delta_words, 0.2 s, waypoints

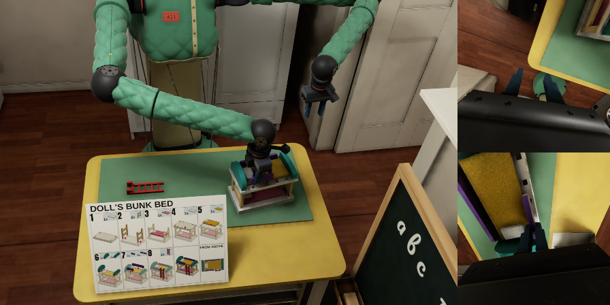R 144 1177 1045, 0 100 0, 33 0 -94, 8. L 370 1129 1339, 0 100 0, -97 0 -26, 42. Base. Camera 1360, 3 71 70, 100 -4 0

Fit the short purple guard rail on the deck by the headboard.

R left 2 down 5 ccw 1 tipleft 1 close 8 L right 0 B500500500
